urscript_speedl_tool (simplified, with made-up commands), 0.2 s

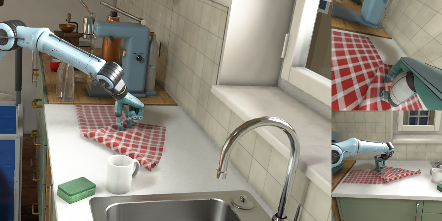R -82 691 1693, 0 100 0, 63 0 78, 14, tips 18 33 148, 18 78 149, 8 52 89, -12 48 78, -26 46 71. Camera 711, 4 34 94, 99 -11 0

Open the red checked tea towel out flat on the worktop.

speedl(in_tool([-0.058, 0.078, 0.001, 0.00, 0.00, 0.00]), a=5)
rq_move(223)
set_thumb([0.000, 0.000, 0.000])
set_index([-0.002, 0.008, 0.001])
set_middle([0.000, 0.000, 0.000])
set_ring([0.000, 0.000, 0.000])
set_little([0.000, 0.000, 0.000])
